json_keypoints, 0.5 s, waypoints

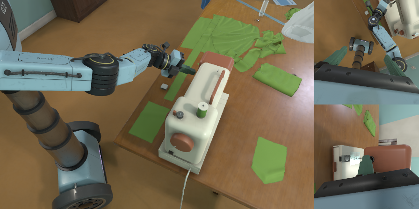R 685 -108 190, 85 -25 -47, 45 -14 88, 0. L 421 -35 560, 0 0 -100, 0 -100 0, 110. Camera 343 -701 834, 18 58 -79, 95 -32 -2
{"right": {"points": [582.8, -78.2, 246.4, 680.3, -106.3, 181.5, 689.2, -109.0, 199.2]}, "left": {"points": [420.7, -35.1, 680.0, 420.7, -100.1, 560.0, 420.6, 29.9, 560.0]}}

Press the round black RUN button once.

{"right": {"points": [512.5, -33.7, 280.2, 593.8, -56.6, 183.4, 635.0, -69.1, 264.8]}, "left": {"points": [420.3, -34.8, 680.1, 420.3, -99.8, 560.1, 420.3, 30.2, 560.1]}}
